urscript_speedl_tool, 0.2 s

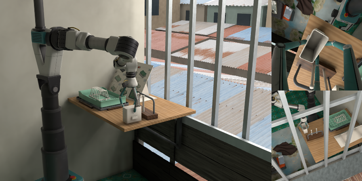R -30 663 2022, 0 100 0, -51 0 86, 61, tips 0 -44 199, 27 18 199, -28 18 199. Base. Camera 751, 0 26 97, 100 0 0

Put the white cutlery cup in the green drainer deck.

speedl(in_tool([-0.011, 0.110, -0.102, 0.02, 0.00, -0.02]), a=5)
rq_move(188)
set_thumb([0.000, 0.000, 0.000])
set_index([0.006, -0.002, 0.000])
set_middle([-0.005, -0.001, 0.000])
set_base([0.000, 0.000, 0.00])
